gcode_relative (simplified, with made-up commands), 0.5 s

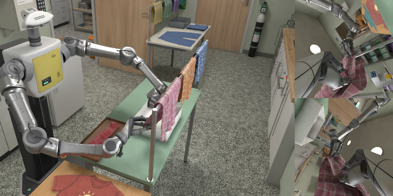R 807 -86 1079, 84 54 7, -53 79 32, 0, tips 17 44 135, 24 54 136, 5 52 136, -12 52 131. L 813 94 1066, 88 -47 9, 47 81 -36, 0, tips 17 -42 135, 26 -53 135, 7 -53 136, -12 -51 131. Base. Camera 1170 -1041 1847, -32 80 -51, 92 39 4

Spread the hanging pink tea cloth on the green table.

T1 G91 G1 X-27.0 Y-6.2 Z15.8 A5.2 B9.3 C0.7 S0.0
T2 G91 G1 X-26.7 Y5.4 Z18.2 A-10.8 B10.0 C4.8 S0.0
